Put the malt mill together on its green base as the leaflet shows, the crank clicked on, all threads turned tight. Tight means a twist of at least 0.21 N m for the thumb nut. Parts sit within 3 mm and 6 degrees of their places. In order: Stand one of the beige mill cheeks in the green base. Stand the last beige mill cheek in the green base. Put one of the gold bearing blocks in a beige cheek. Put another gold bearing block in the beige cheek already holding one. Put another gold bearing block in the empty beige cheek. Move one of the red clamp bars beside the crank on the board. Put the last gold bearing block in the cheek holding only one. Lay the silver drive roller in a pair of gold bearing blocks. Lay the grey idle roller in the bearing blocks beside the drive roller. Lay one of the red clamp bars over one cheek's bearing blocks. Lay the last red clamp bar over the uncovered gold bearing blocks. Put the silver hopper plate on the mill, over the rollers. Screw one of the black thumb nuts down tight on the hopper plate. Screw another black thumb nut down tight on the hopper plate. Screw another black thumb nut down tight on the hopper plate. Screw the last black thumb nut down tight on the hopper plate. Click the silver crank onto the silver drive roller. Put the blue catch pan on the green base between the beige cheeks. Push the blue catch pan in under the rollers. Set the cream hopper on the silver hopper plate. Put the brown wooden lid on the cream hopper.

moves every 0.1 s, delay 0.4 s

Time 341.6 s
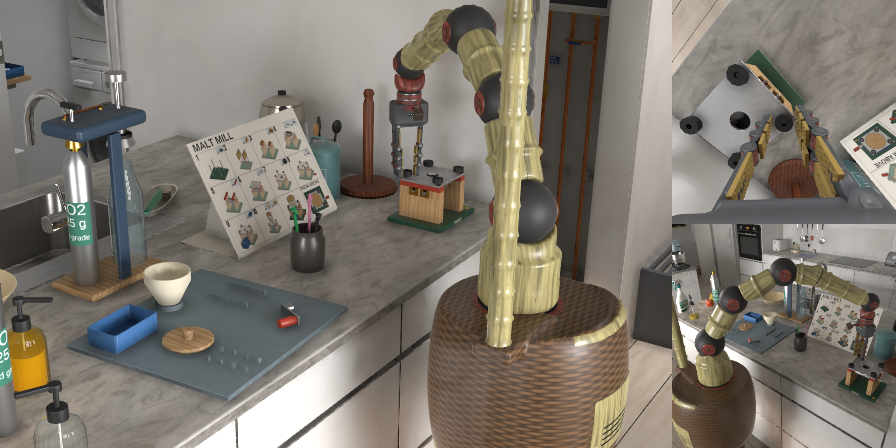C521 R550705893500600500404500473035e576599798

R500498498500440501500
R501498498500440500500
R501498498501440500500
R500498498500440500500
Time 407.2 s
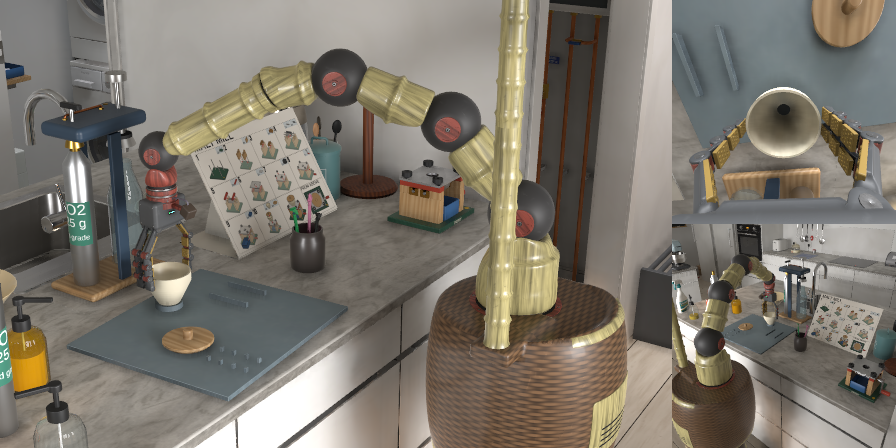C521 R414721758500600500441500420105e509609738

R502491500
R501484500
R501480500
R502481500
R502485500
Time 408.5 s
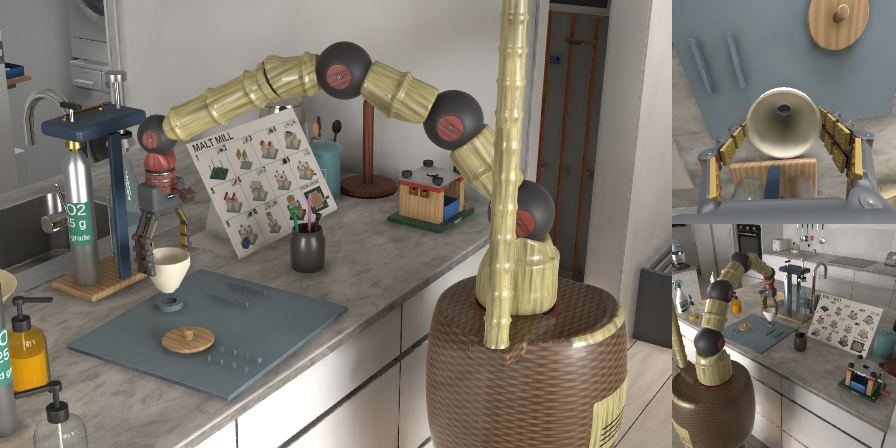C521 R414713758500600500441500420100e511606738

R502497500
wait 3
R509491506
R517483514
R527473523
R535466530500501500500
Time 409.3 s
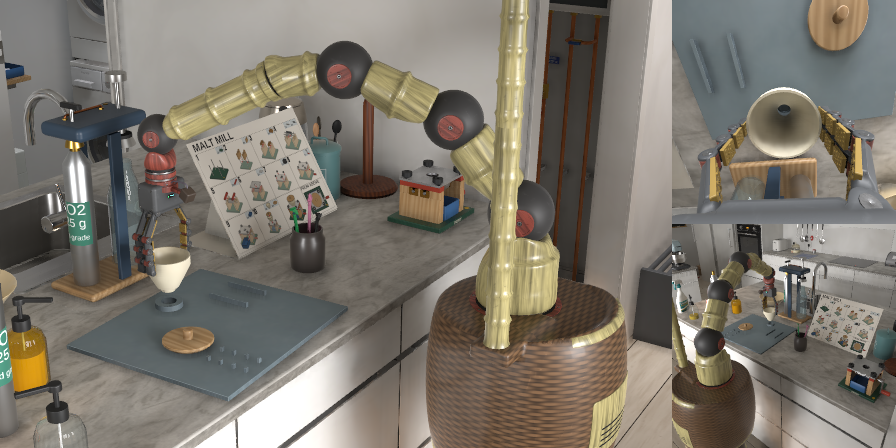C521 R414712758500600500441500420100e511605738

R540461534
R542460537500501499500
R542460538500501499500
R542459538500501499500
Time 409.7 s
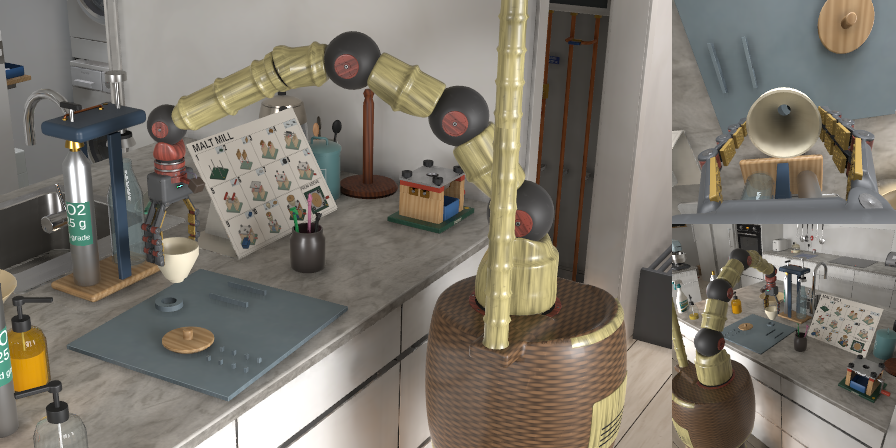C521 R418708762499600501441500420100e517599740

R543459538500501499500
R543461539500502499500
R546468541
R548475543
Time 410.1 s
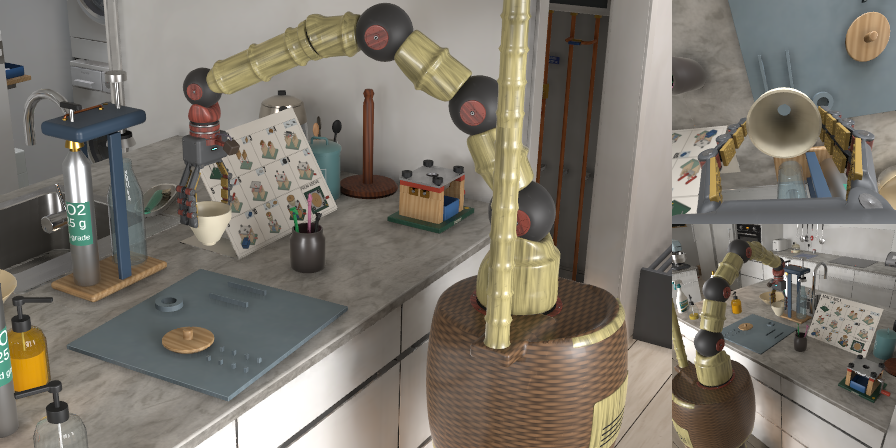C521 R437691779499600500439499420100e532587744

R551486545500502499500
R552494547
R552499547501502499500
R552500547
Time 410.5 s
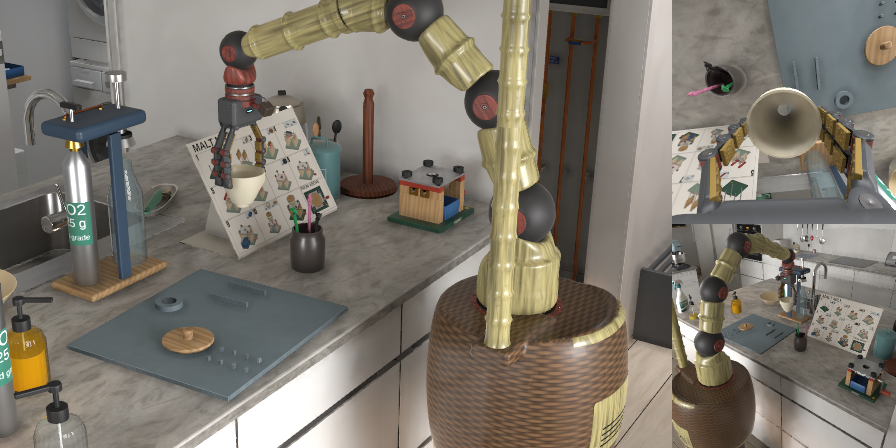C521 R455676795499600500438499422100e546579747

R552500546501502499500
R552501546
R552501546500502499500
R552501546
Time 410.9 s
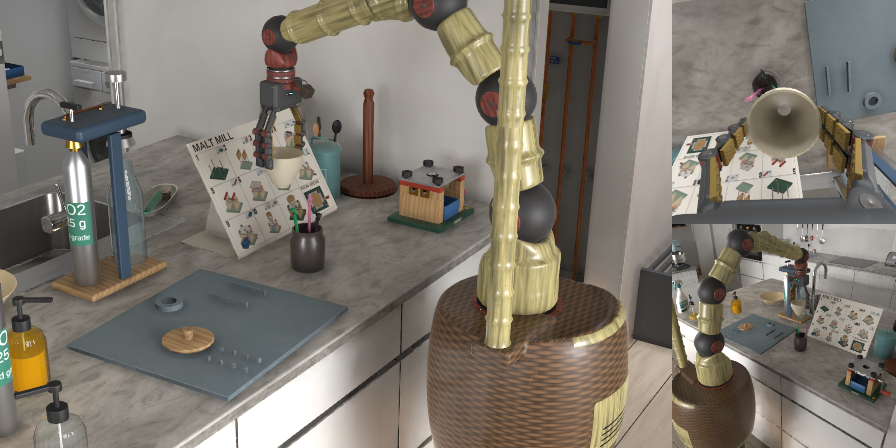C521 R476672815499600499436499423100e556575752

R552501547501502499500
R552502546
R552502546501502499500
R552502546
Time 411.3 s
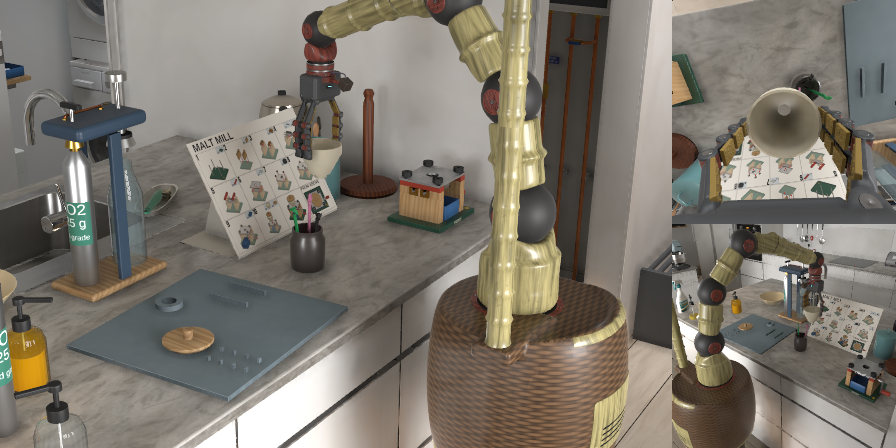C521 R498673835499600499434499425100e564575758

R551503546501501499500
R551503545501501499500
R551503545501502499500
R550503545
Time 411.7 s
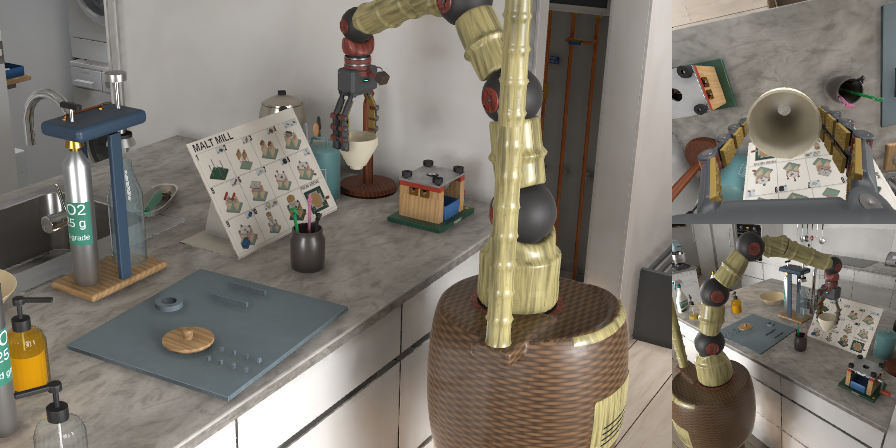C521 R519674855500600499432499426100e570577767

R549503544
R548504542501501499500
R542509537
R534517529
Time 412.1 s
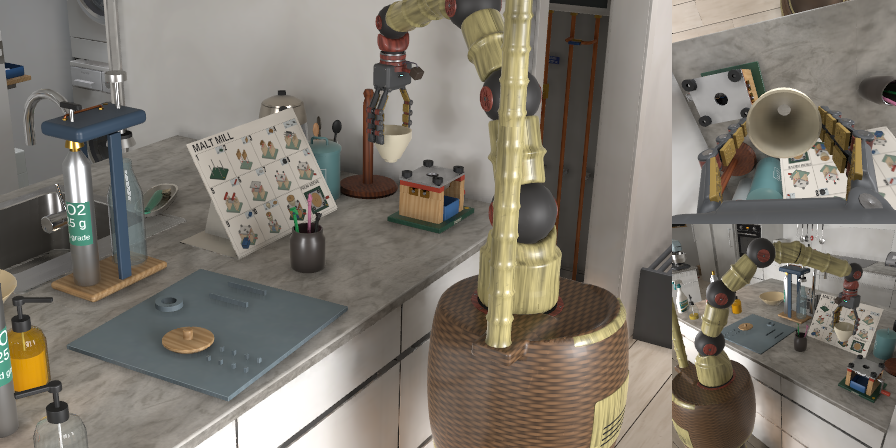C521 R538676872500600499431499427100e576582779

R521523518
R511524509
R504520503
R502514500
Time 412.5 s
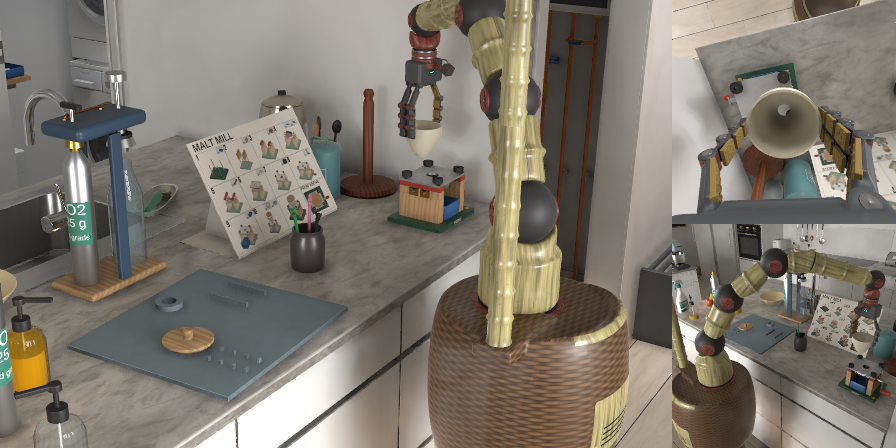C521 R561679893500600499430499429100e582590792

R501506499
hold
hold
hold
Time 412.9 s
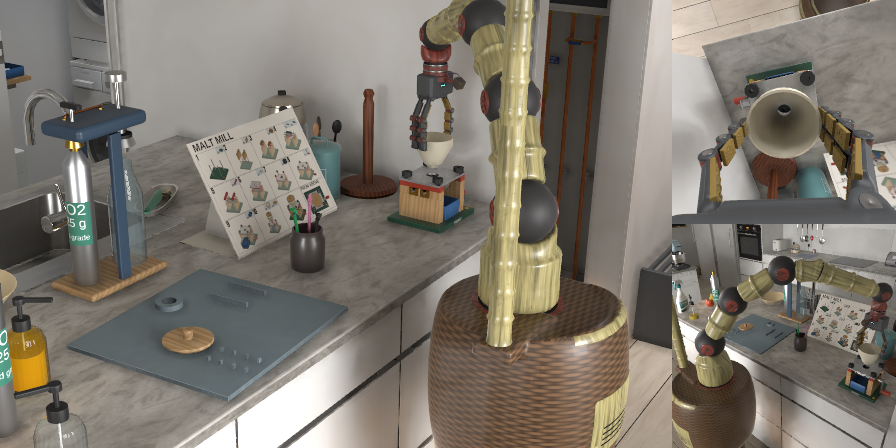C521 R567689899501600500430500429100e584595798

hold
R499498498
R498498497
hold
hold
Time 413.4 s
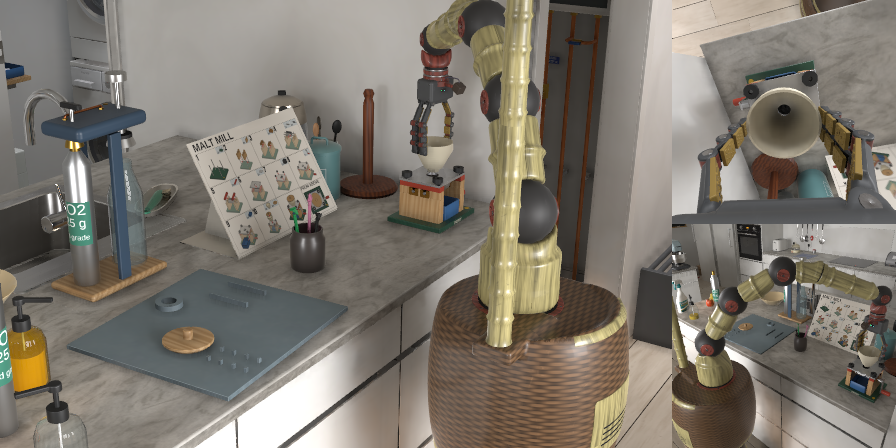C521 R568692899501600500430501429100e584596798

hold
R501498498
R501500497
R501501497
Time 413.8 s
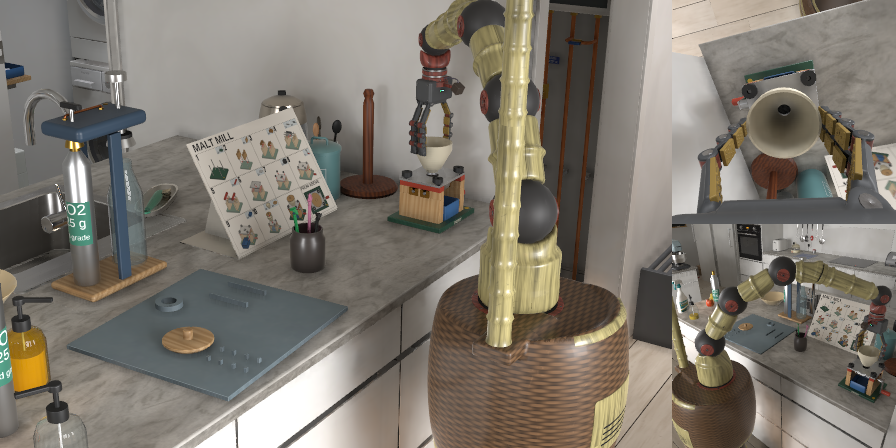C521 R567692899501600500430501429100e583596798

R501502497
R501503498
R501503498
R500503498
R500502498
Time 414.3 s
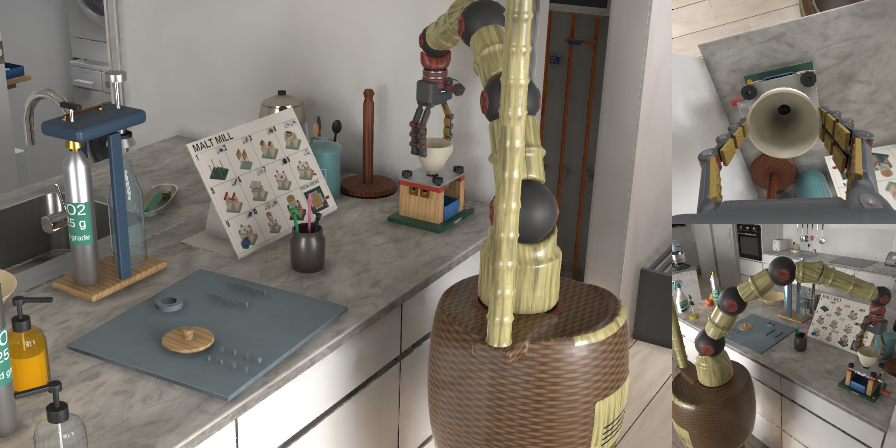C521 R567693898501600500430500429100e583596798

R500502498
R500502498500501501500
R500502498
hold
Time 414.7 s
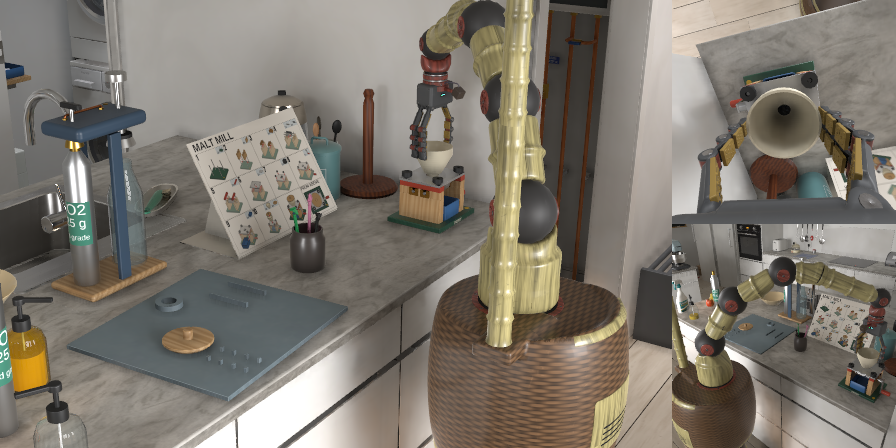C521 R567695898501600500430500429100e583596798

hold
R500499498500499500510
hold
hold
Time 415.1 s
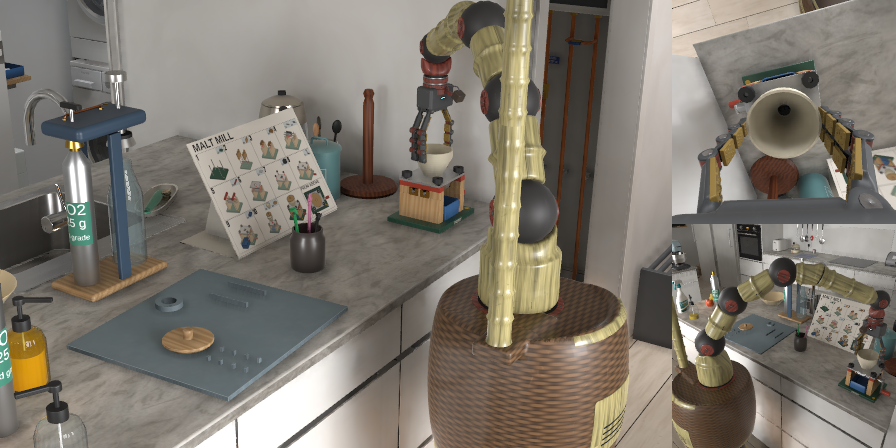C521 R567697898500600500429500429100e584597798

hold
hold
hold
hold
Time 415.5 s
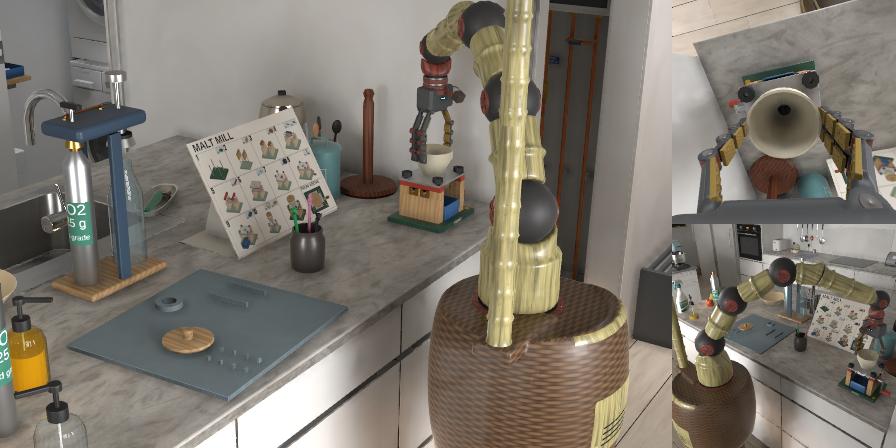C521 R567697898501600500430501429100e583597798

R501489498
R500478498
R499462497
R496450493500500500460
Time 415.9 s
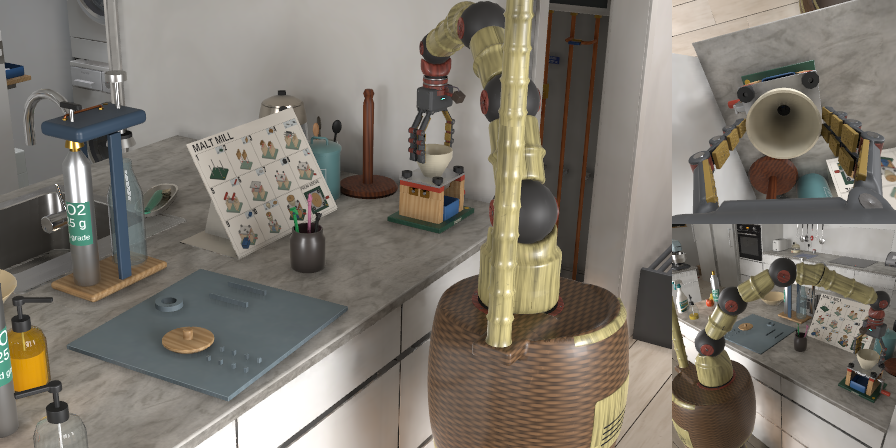C521 R567697898500600500430500429110e584597799

R486453480500501500460
R473469462500501500460
R463486449
R459496445499500500460
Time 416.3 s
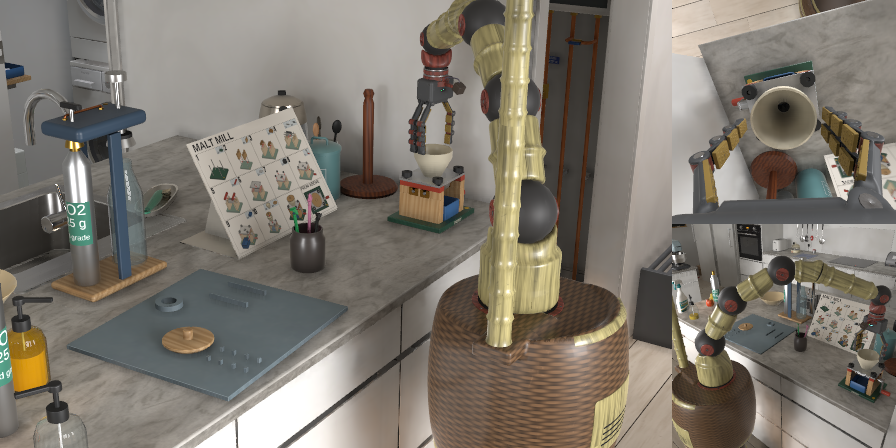C521 R567691898500600500430500429110e584594797

R459503445499500500460
R460505446499500500460
R461505445499500501460
R460504444499500501461
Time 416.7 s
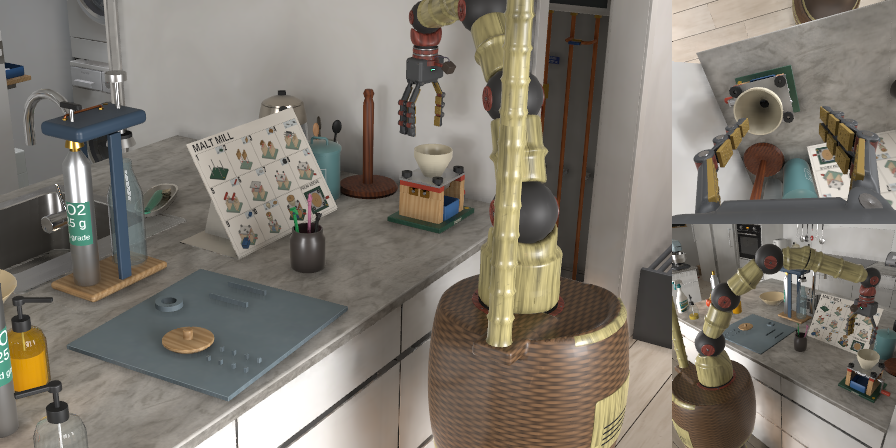C521 R557675885500600501429501429101e581584783

R460504444
R459504445
R459504445
R459504445
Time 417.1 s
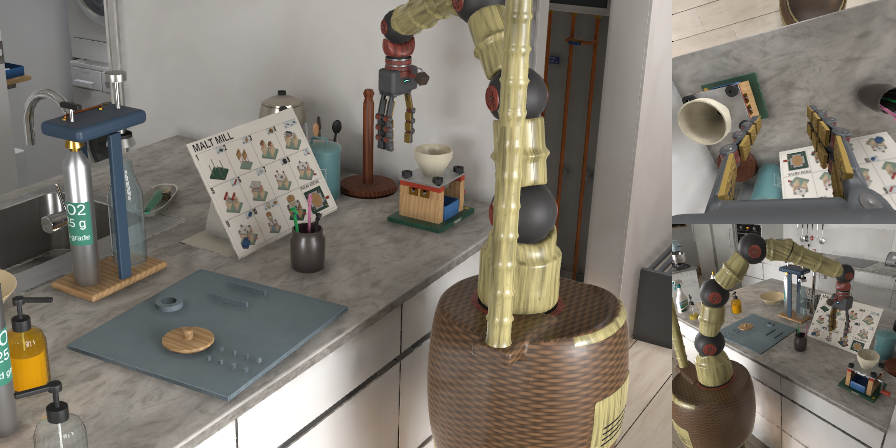C521 R540678861501600501429501429066e577576768

R460505445499501501500
R460504445
R460504445
R459504446
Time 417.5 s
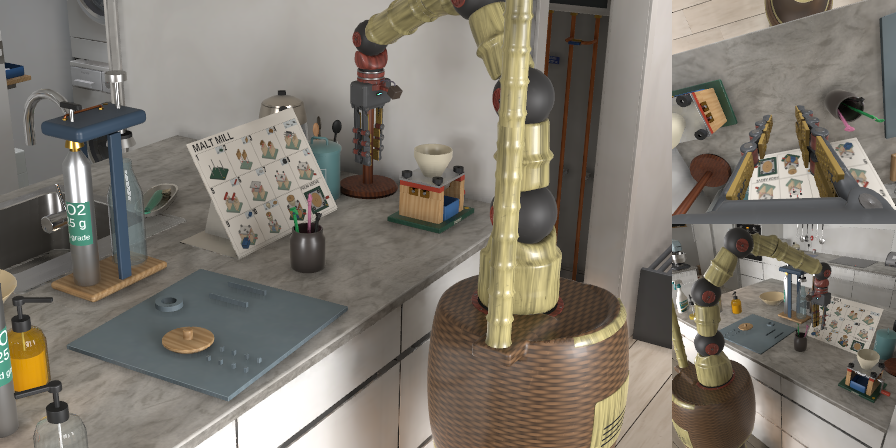C521 R525679841500600501429501429036e574572755

R459505446
R460505446
R460506446499501501500
R460507446
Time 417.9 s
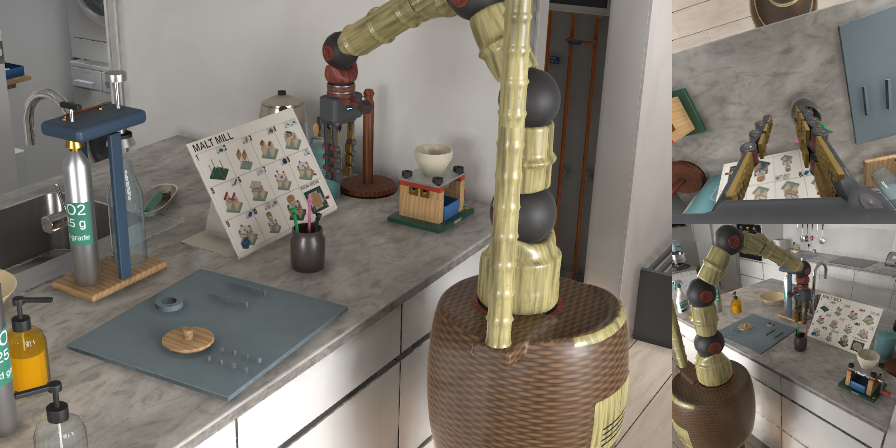C521 R505682815500600501429501430036e572570745

R460511447
R461516449
R462522450
R463524450
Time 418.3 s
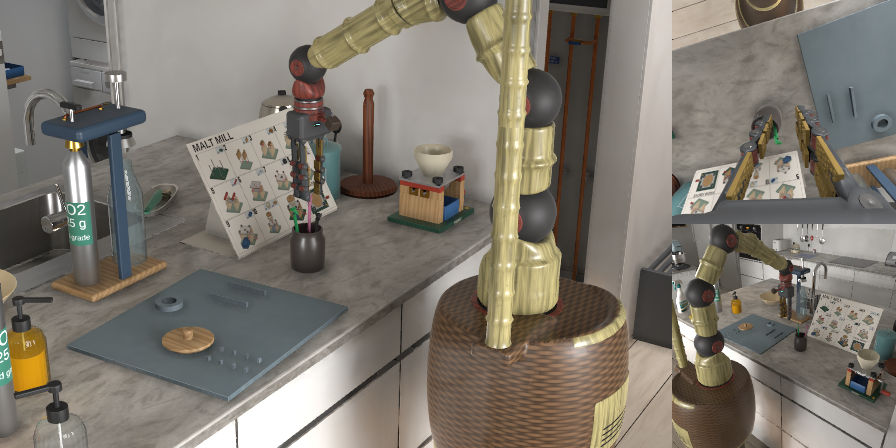C521 R488685791500600501428501430036e567571739

R463525450
R463524450
R462524450
R463525450499501501500
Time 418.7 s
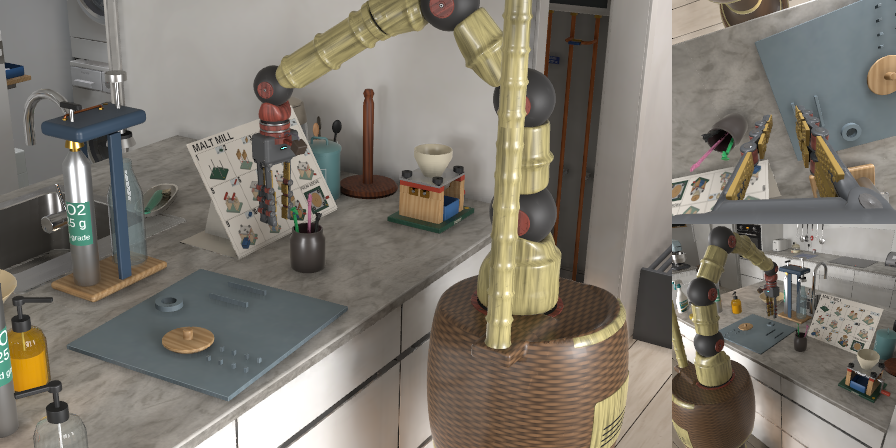C521 R471692769500600501428501431036e557573735

R463525451
R464524453
R467521457
R471519461
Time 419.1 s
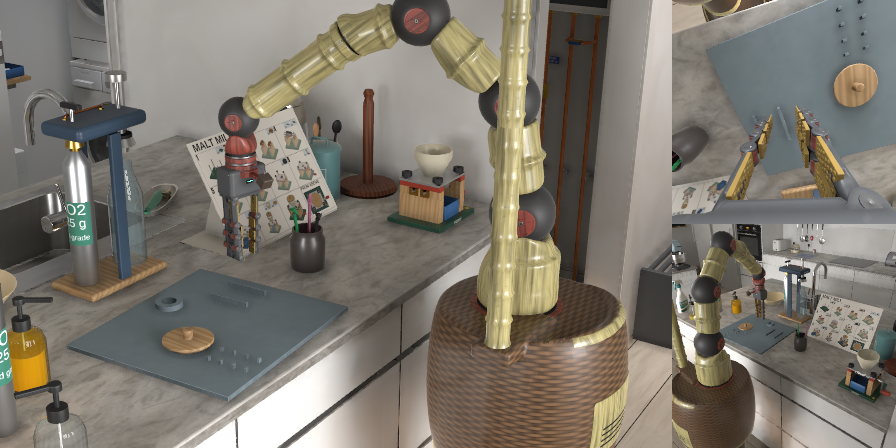C521 R455703747500600501428501431036e544580730

R476517468
R482516476
R488513484
R493511491
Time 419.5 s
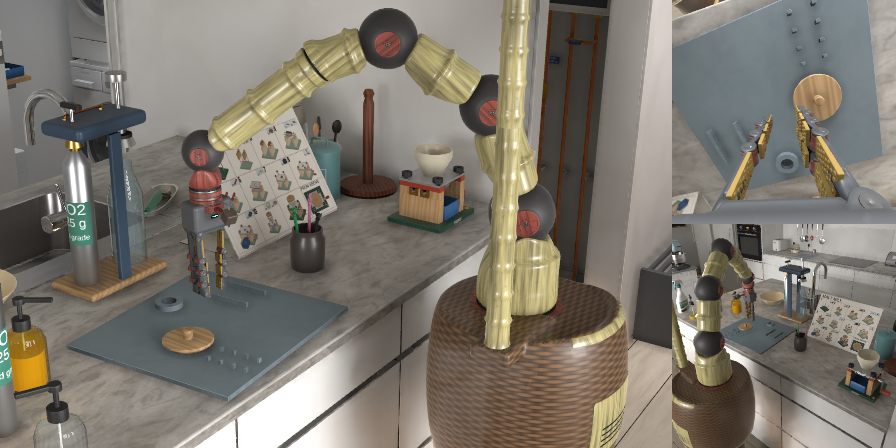C521 R441712729501600501427501431036e529589723

R497506496
hold
hold
hold
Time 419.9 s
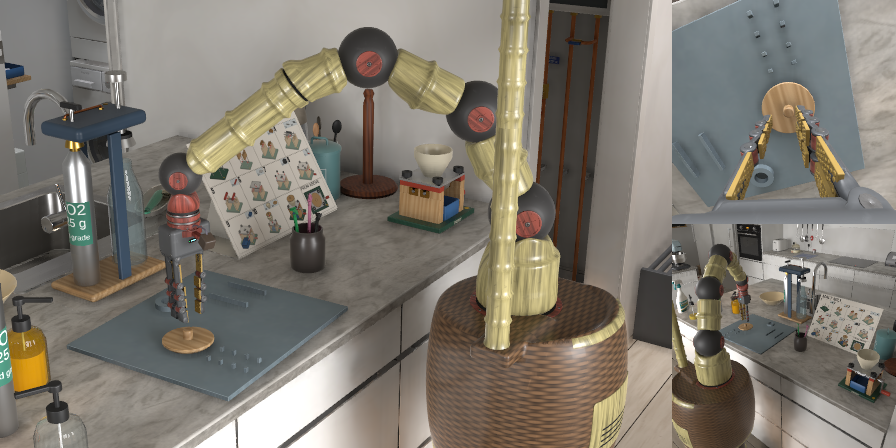C521 R431720715500600500427501431036e521596718

hold
R502499501
R502499502
hold
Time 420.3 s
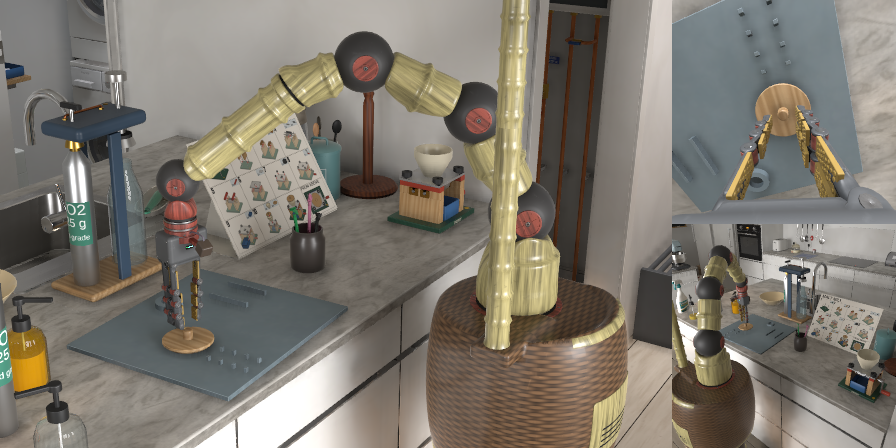C521 R430722714500600500427500431036e520597717

R502498501
hold
hold
R502505500
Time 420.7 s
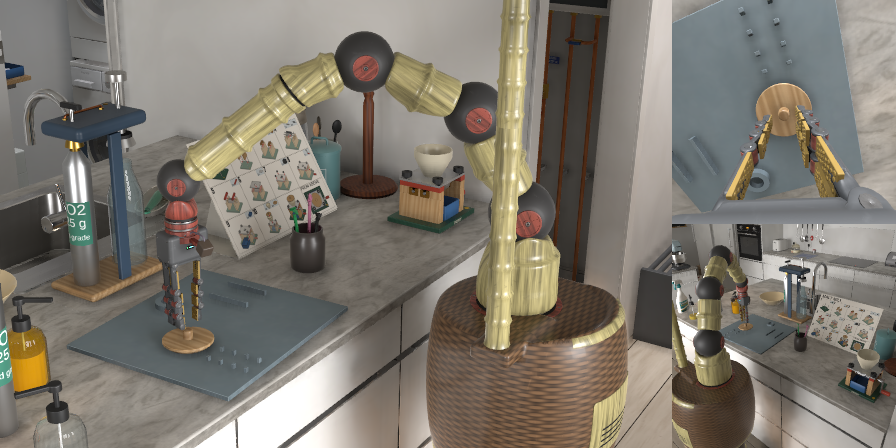C521 R430723715500600500427500431036e520597718

R501511500
R501515500
R501513500
R502510500
R502506500
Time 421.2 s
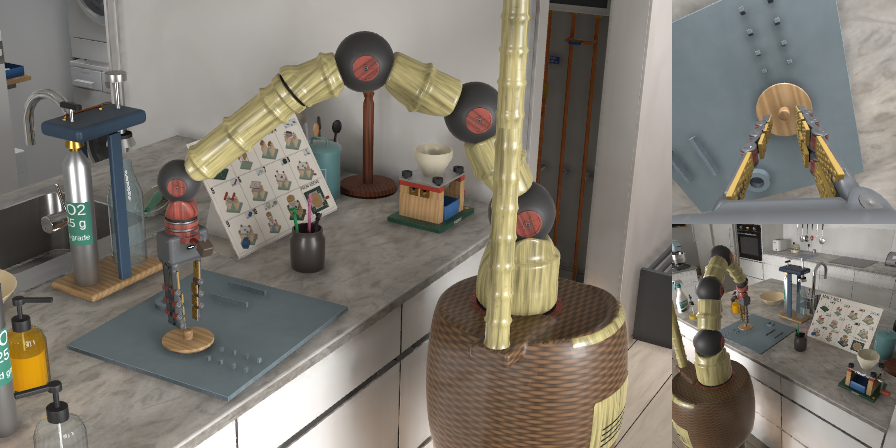C521 R430723715500600500427500431036e520597718

R502502500
hold
hold
R501498500500500500477
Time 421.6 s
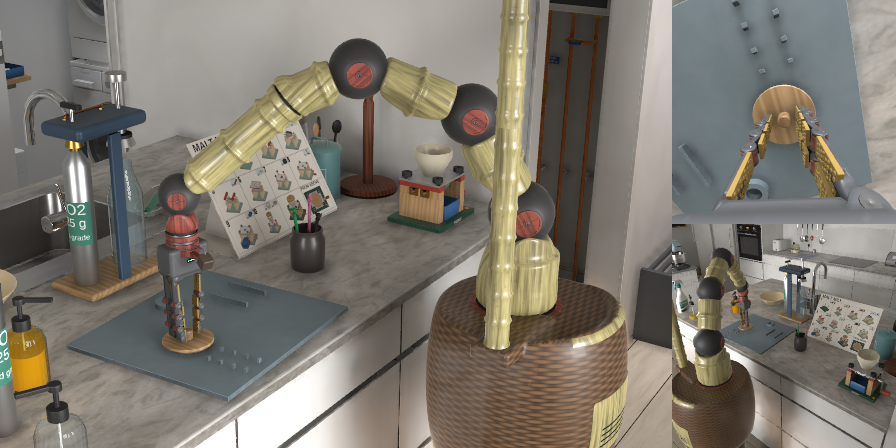C521 R430730715500600500427500431036e517600718

hold
hold
hold
hold
hold
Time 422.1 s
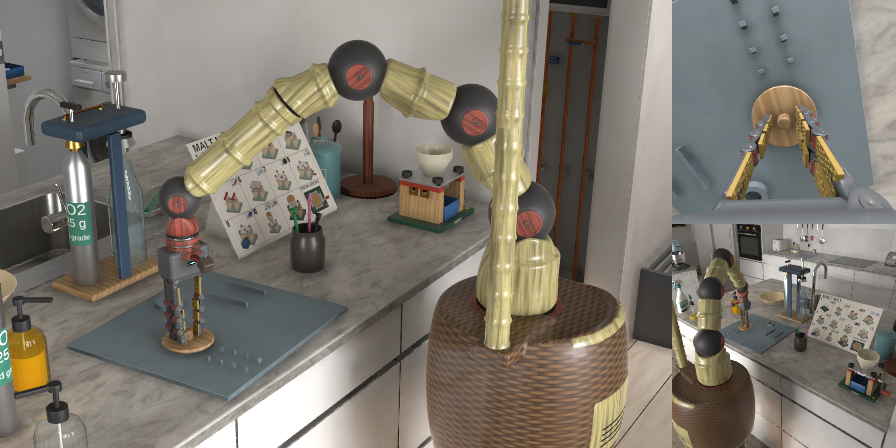C521 R430731715500600500427500431036e517601718

hold
hold
hold
hold
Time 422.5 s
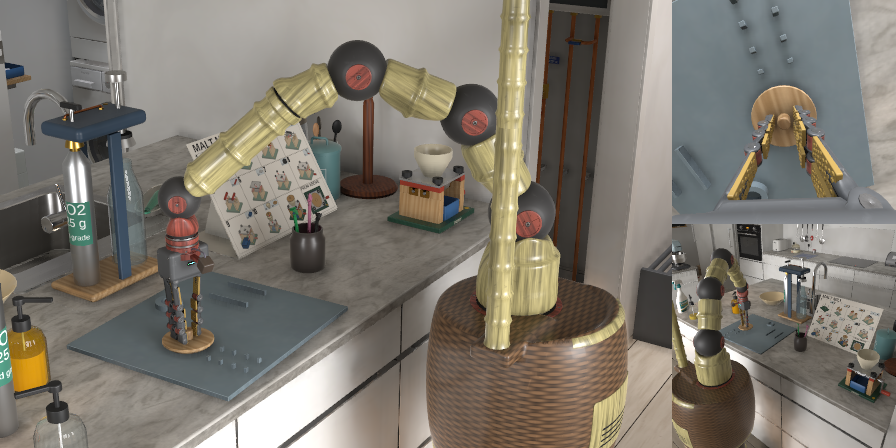C521 R430731715500600500427500431025e517601718

R502497501500500501493
R502491501500500501504
R502485500
R501481500
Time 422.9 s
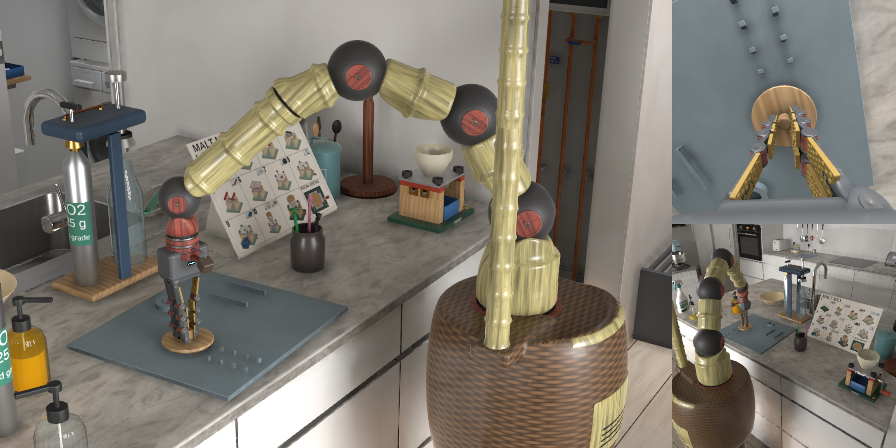C521 R430731715500600500427500431018e517601718

R501481500
R500484500
R501489500
R502494500
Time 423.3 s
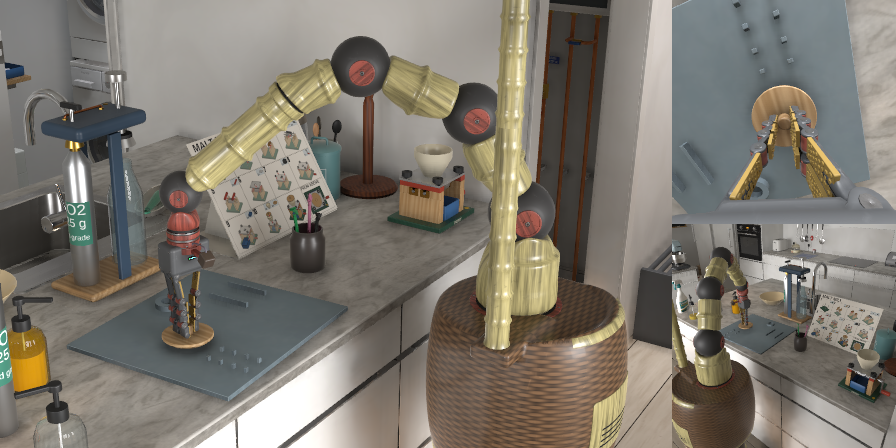C521 R431728715499600500427499431018e518599718

hold
hold
R508494509
R515489518
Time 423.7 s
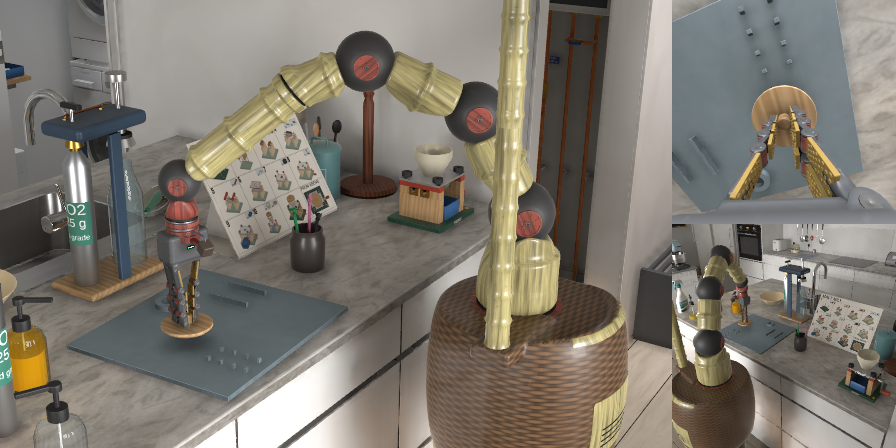C521 R430722715499600500427499431018e520597718

R524481530500501500500
R531476538
R535473545
R537472548
